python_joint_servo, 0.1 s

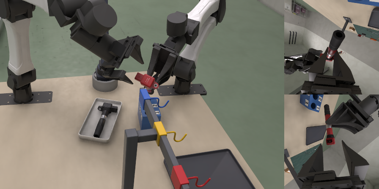R joints 39 8 80 47 56 22, 316 49 259, 10 81 -58, -57 53 63, 60. L joints 42 -51 153 -1 95 12, 286 104 187, 79 -59 -20, 56 81 -19, 21. Camera 980 -92 685, -78 20 -59, 19 98 7
right.servo_j([0.682, 0.148, 1.392, 0.816, 0.970, 0.377])
right.gripper.move(0.060)
left.servo_j([0.738, -0.885, 2.675, -0.019, 1.665, 0.209])
left.gripper.move(0.021)

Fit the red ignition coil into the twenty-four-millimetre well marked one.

right.servo_j([0.680, 0.175, 1.415, 0.753, 0.954, 0.418])
left.gripper.move(0.011)
